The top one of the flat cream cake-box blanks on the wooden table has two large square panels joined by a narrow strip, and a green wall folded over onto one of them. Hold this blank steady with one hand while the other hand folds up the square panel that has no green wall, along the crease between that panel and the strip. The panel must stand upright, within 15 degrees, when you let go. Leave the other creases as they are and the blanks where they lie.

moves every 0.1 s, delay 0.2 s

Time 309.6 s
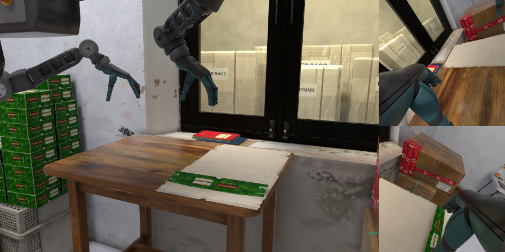C512 R508534510499600508584505446096t515488623i521606624m504606625r487607622e520451443 L435539576509600496405507468096t515512623i521394624m504394625r487393622e326525551

hold
B500500498
B500500492
B500500484
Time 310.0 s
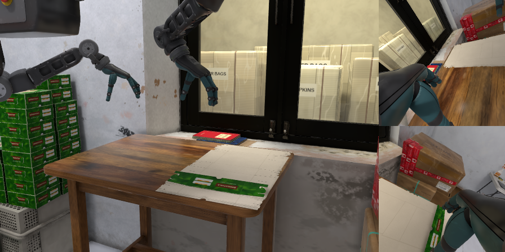C512 R508534510499600508584505446096t515488623i521606624m504606625r487607622e520451443 L435539576509600496405507468096t515512623i521394624m504394625r487393622e326525551

B500500476
B500500468
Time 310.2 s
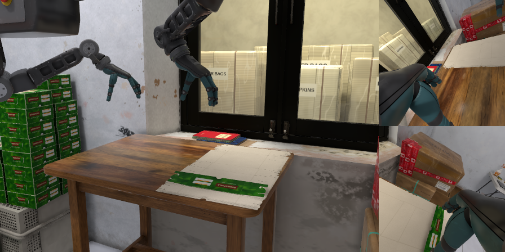C512 R509534508499600508583505445096t515488623i521606624m504606625r487607622e519451442 L436539575509600496405507470096t515512623i521394624m504394625r487393622e326525552

B500500460
B500500452
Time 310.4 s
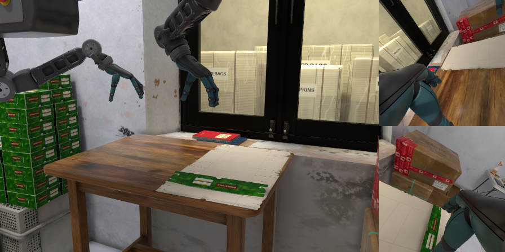C512 R509534504499600508581505442096t515488623i521606624m504606625r487607622e518451438 L439539573509600496404507473096t515512623i521394624m504394625r487393622e328525554

B500500446
B500500440
